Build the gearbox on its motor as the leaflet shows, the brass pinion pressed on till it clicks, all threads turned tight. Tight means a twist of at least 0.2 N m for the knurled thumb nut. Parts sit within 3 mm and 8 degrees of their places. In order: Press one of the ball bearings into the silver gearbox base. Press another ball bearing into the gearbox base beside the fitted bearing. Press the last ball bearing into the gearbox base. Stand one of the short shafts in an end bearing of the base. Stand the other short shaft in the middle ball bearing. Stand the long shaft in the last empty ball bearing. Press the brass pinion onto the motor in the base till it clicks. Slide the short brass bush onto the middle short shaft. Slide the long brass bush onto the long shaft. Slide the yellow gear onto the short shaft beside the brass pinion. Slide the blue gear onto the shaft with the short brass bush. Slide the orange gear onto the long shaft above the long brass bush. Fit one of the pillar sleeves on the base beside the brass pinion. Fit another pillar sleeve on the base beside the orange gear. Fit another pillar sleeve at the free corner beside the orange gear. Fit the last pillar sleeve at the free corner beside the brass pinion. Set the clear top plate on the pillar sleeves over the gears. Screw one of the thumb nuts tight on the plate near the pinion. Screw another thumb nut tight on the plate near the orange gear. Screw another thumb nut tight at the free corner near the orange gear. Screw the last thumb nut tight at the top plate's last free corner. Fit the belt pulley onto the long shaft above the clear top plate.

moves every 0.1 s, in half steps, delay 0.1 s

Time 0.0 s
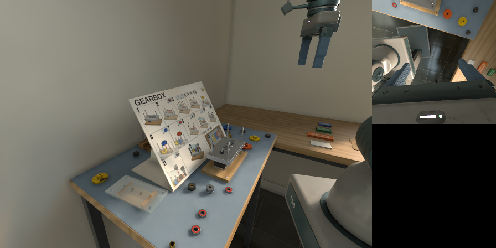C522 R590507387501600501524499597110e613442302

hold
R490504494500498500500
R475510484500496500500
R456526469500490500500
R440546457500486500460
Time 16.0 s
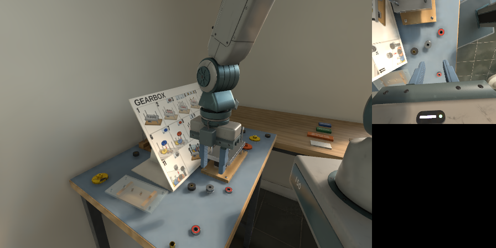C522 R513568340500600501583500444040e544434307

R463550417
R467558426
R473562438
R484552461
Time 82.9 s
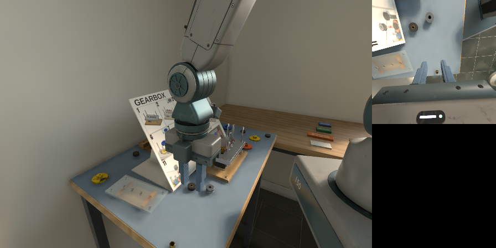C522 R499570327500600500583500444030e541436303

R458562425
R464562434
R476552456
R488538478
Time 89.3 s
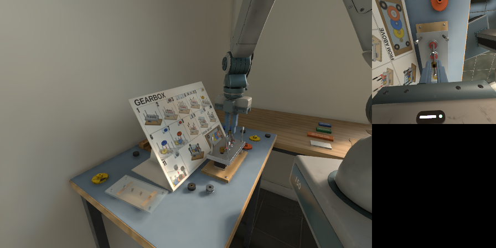C522 R537563392500600500583500444011e548436337

R500544500
R500546500
R500536500
R500524500
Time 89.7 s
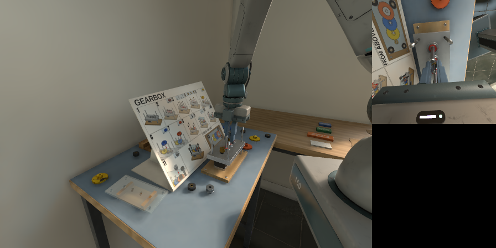C522 R537572392500600500583500444011e545440342

hold
R500504500
R500500500
hold
R500500500500500500510
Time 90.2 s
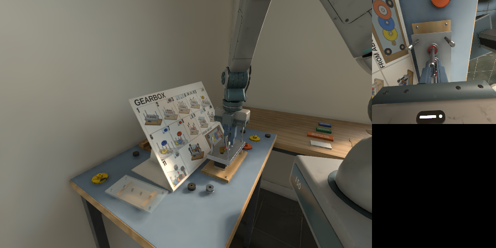C522 R537574391500600500583500444011e544441345

hold
hold
hold
R500496500
R500478500
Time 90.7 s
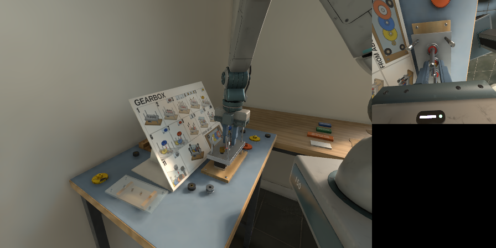C522 R537574391500600500583500444021e544442345

R502456501500498500500
R505426508500496500500
R511410516500494500509
R526414538500494500500
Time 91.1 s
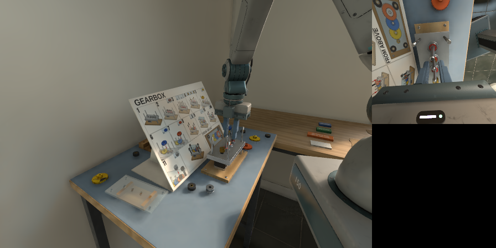C522 R537566392500600500584500445021e547438339

R542438560500494500500
R551482580500494500500
R553524588500494500500
R548548592500492500500
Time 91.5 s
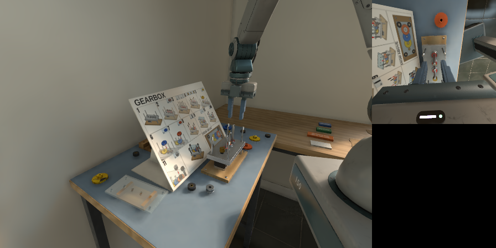C522 R544553403500600500586500449030e554435339

R538554596500492500500
R526554600500494500500
R513554601500494500500
R501552603502494501500
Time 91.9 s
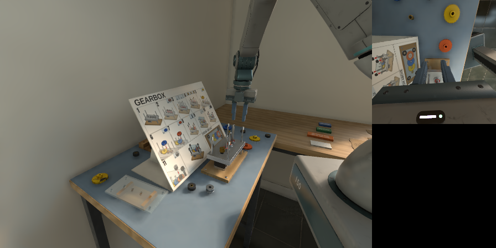C522 R552564422500600499589500453030e551445358

R495554601503494499500
R490558593503494499500
R489560581500494500500
R493552555502496501500
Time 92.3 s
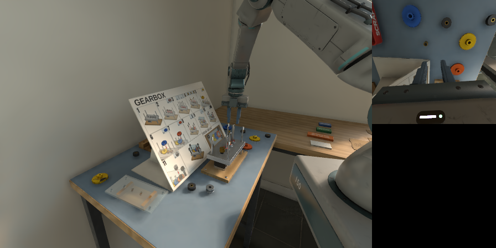C522 R552575443500600500590500457030e549461375

R496540528502496501500
R498522511
R498512503
R499504502
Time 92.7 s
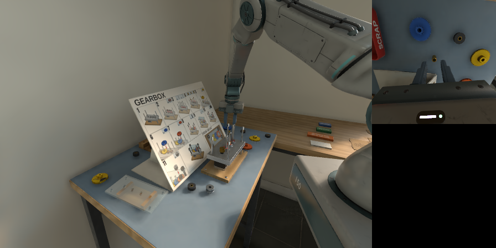C522 R551584450500600500592500460030e549470382

hold
hold
R501510498
R502520497
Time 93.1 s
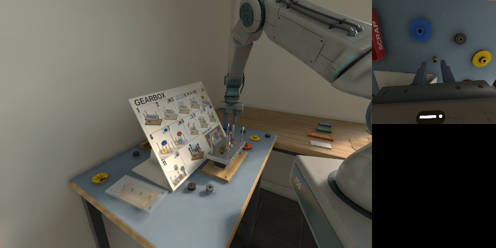C522 R551584451500600500592500460030e549470382

R502528497
R501528498
R500522500
R500512500
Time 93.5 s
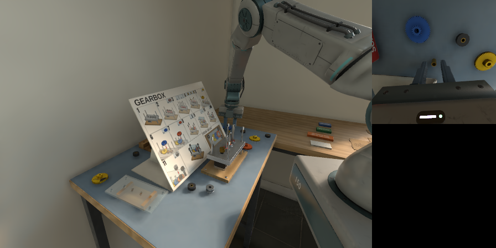C522 R551590450500600500592500460030e549473384

R500506500
hold
hold
R500500500500500500470
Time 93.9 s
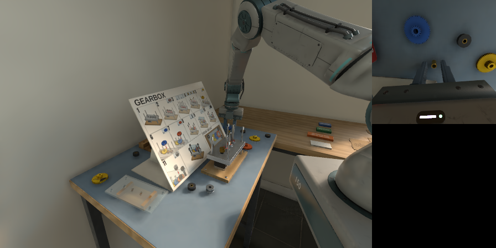C522 R551591450500600500592500460030e548474384

hold
hold
hold
R500496500
R501482498500502500500
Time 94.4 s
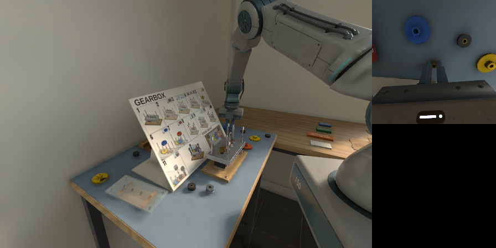C522 R551591450500600500592500460011e548474384

R499462494
R496438481500504500500
R492422464500506500500
R491420444500508500500
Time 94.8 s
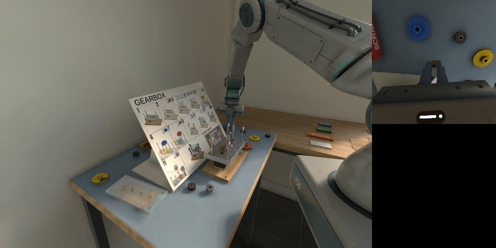C522 R551584449500600500591500459011e548469381

R488424430500508500500e488430430
R486432422498508499500
R485438417498508499500
R485444412498508499500
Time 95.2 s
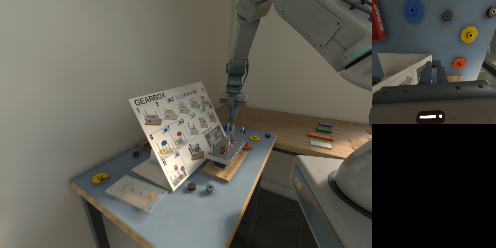C522 R549568436500600501589501454011e547454367

R485446409498508499500
R483450408498508499500
R483452408498508499500
R483460411500506500500
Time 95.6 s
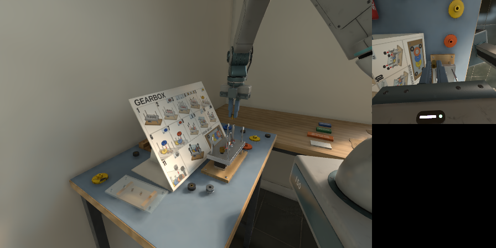C522 R545557418500600500586500449011e548442350

R486472418500506500500
R490492441
R493508467498504499500
R496514488
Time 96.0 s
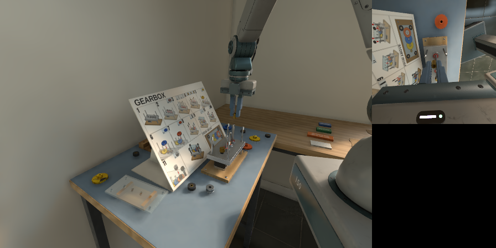C522 R543552401500600501584500445011e553434337

R499510494
hold
hold
hold
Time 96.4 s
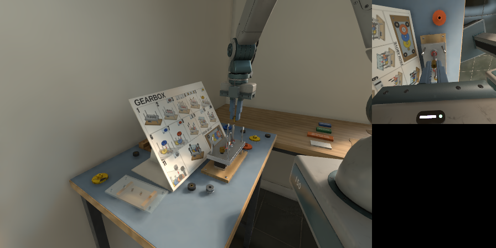C522 R542554399500600500583500444011e552434337

R496504495
R495508490
R495510492
R498508496
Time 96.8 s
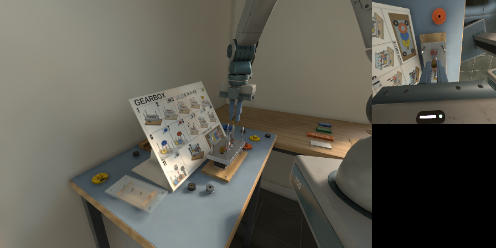C522 R542555398500600500583500444011e552434336

R498508499
R499508497
R500508500
R500508500
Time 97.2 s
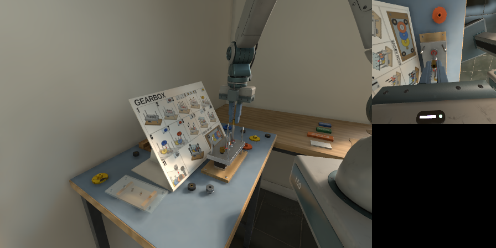C522 R541556398500600500583500444011e551435337

hold
hold
hold
R502514501
R500530500
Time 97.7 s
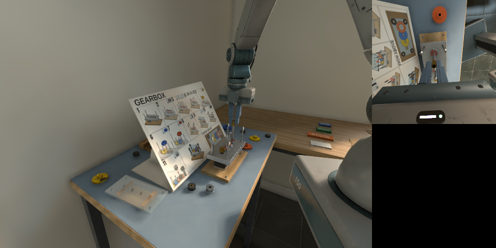C522 R541557398500600500583500444011e551435338

R500544500
R498550499
R500550500
R500546500
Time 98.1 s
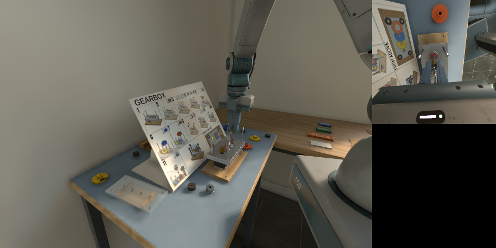C522 R541565398500600500583500444011e547439342

R500534500
R501522498
R500510500
R500504500
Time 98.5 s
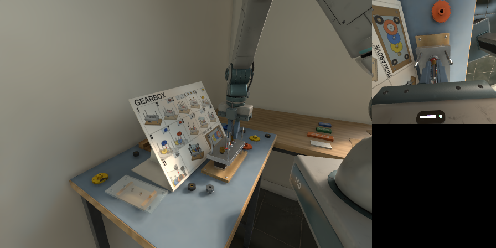C522 R541572398500600500583500444011e545442347

hold
hold
hold
R500500500
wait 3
R500500500500500500510
hold
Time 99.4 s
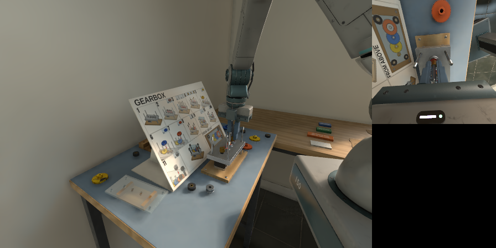C522 R541573398500600500583500444011e545442347

hold
hold
R500492500
R500472500
R502446501
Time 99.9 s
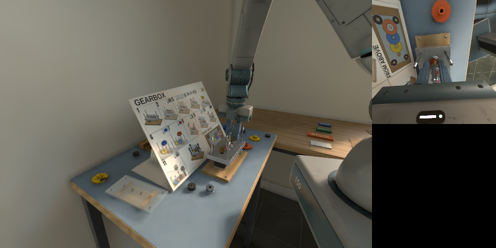C522 R541572398500600500583500444021e545442347

R504416505
R510398511500500500513
R520390520
R537410535
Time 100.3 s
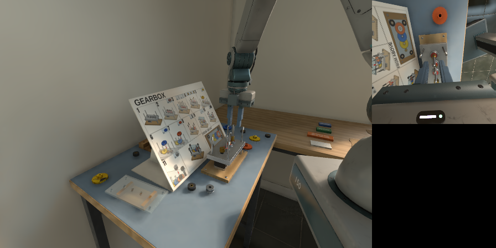C522 R542557399500600500583500444034e551435338

R556456557
R568508572
R568550575
R566570568
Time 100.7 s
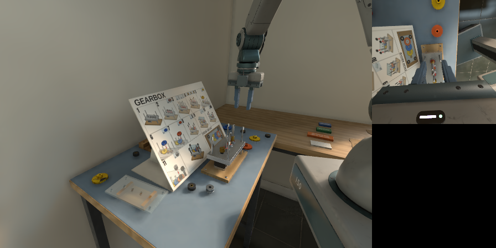C522 R552547409500600500583500444034e556434340

R563578564
R562580563
R562582563502500501500
R559582559
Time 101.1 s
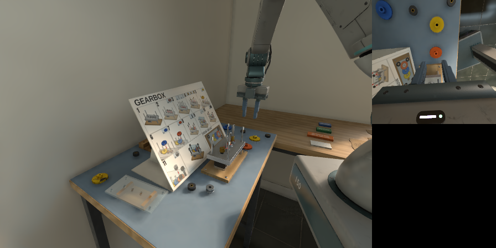C522 R565562423500600500583499444034e554444359

R554584553
R543578544
R528560527
R515538514
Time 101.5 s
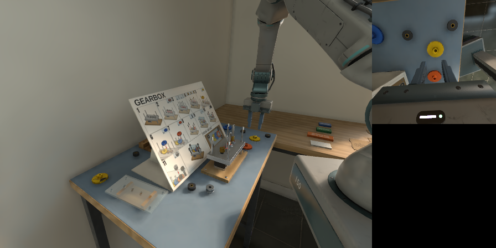C522 R576579434500600500583500444034e558457376

R506520506
R502510504
hold
hold
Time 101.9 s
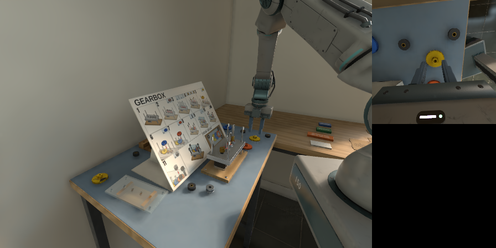C522 R578584436500600500583500444034e560461380

hold
hold
R502508497
R503518495
R503524495
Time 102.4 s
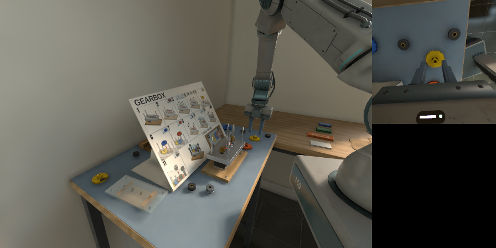C522 R578585436500600500583500444034e560461380

R501524498
R500518500
R500512500
hold
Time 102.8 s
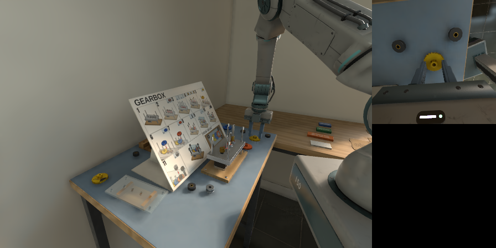C522 R578590435500600500583500444034e560463382

hold
R500500500
R500500500500500500466
hold
hold
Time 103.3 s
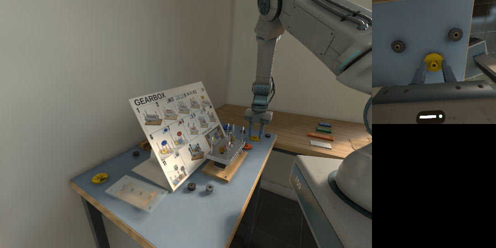C522 R579590435500600500583500444032e560464383

hold
R498490499
R498472499
R493448493
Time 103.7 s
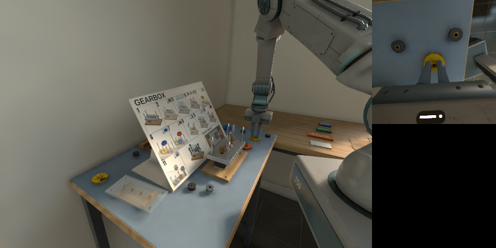C522 R578590435500600500583500444014e560463382

R485426483
R473414468
R460416455
R450424444
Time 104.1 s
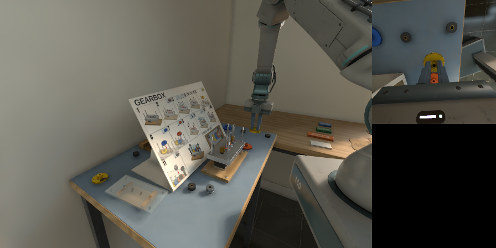C522 R575576432500600500583500444014e558454374

R443434437
R439442432
R434450429
R432454428
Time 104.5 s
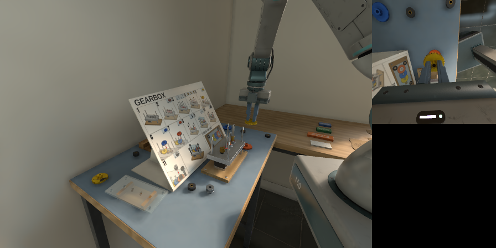C522 R564562420500600501583500444014e555442357

R435454427
R435456427
R433458426
R432466425
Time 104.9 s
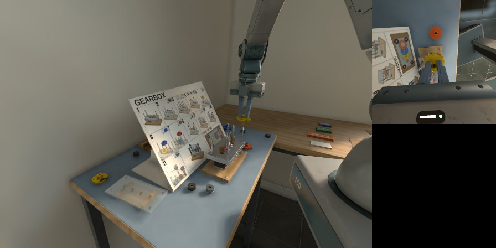C522 R551553405500600501583500444014e555434340

R428476423
R436502430
R449536443
R467554462
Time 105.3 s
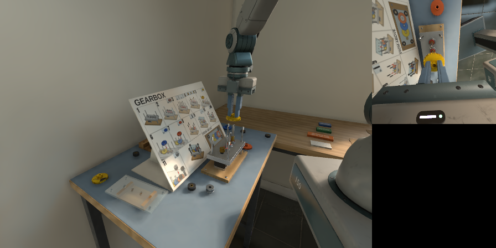C522 R537548390500600501583501444014e557430328

R483550482
R495532497
R500518500
hold
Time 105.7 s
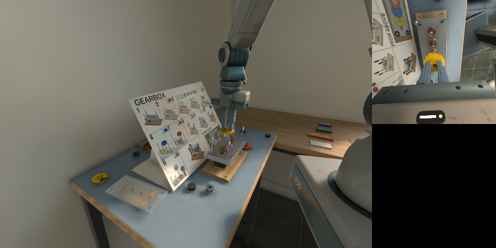C522 R532558385500600500583500444014e551433330

R500502500
hold
hold
R500504500
R498508499
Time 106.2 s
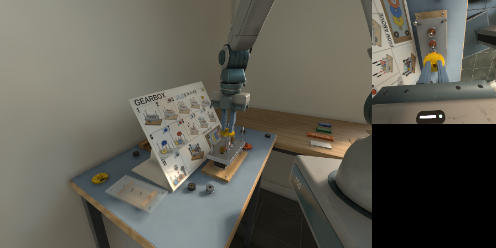C522 R532559385500600500583500444014e551433330

R498510499
R500508500
R502508501
R502508501
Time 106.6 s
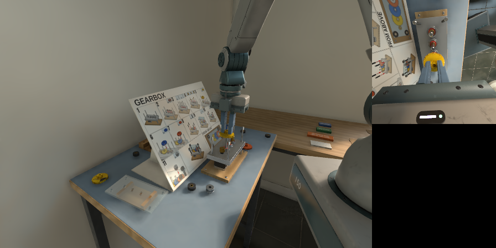C522 R532560385500600500583500444014e549434331

hold
hold
hold
R500514500
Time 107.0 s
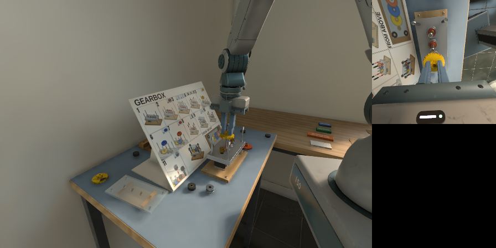C522 R532561385500600500583500444014e549434332

R498530499
R498542499
R500544500
R502536501
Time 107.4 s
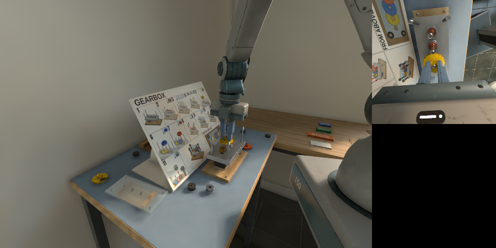C522 R532568385500600500583500444014e546437335

R500524500
R500512500
hold
hold
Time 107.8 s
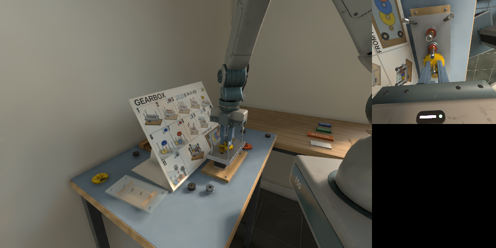C522 R532572385500600500583500444014e543439339

R500502500498500499511
hold
R499498502
R499478502
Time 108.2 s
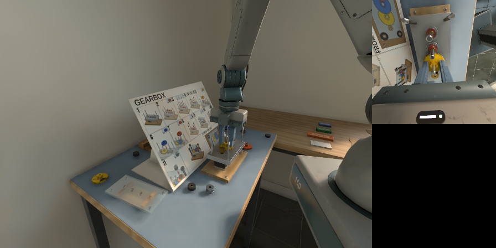C522 R532572385500600500583500444025e543439339

R501456503502498501500
R502430511502494501500
R507416523500490500509
R513420551500490500500
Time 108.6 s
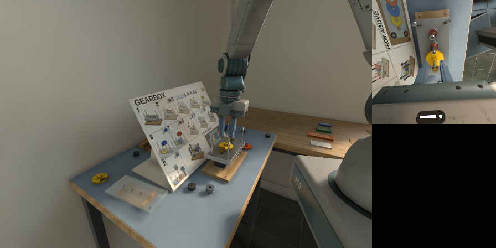C522 R532562386500600501585501447026e547436334

R518438576500490500500
R523474598500490500500
R523504605498490499500
R525528606500490500500
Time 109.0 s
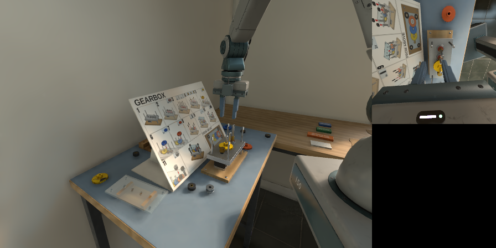C522 R536552402500600500588500453034e552434336

R524536603500490500500
R525542602502488501500
R525542602503488499500
R525542602502490501500
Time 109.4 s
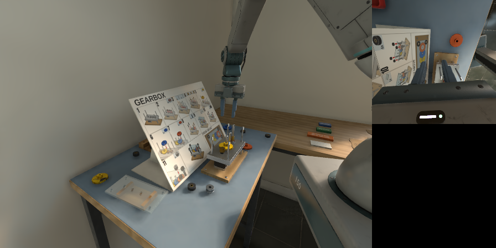C522 R541559423500600500592500460034e547444353

R523542601500490500500
R523542601500490500500e500570578
R523542601502490501500
R523544601502490501500
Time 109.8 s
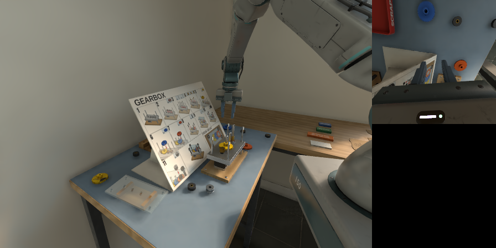C522 R546568444500600499594500466034e547457370

R525546599502490501500
R522550592502490501500
R518552580502490501500
R512546555
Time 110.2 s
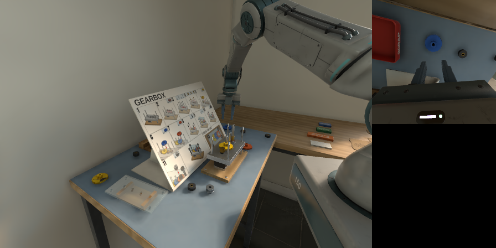C522 R551578464500600500596500473034e551474385

R507536530501496498500
R502520511
R501510506
R501504503502500501500
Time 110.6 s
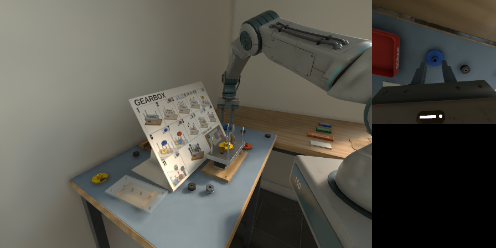C522 R552584469501600500597499476034e553484392

hold
hold
hold
R502508497
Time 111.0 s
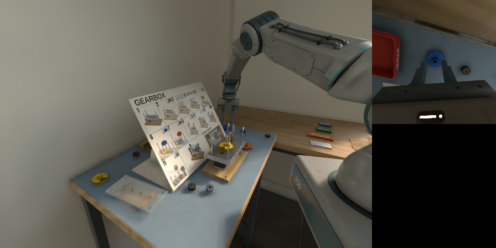C522 R552585470500600500597500476034e553485392

R503518495
R502524497
R503522499
R502516501
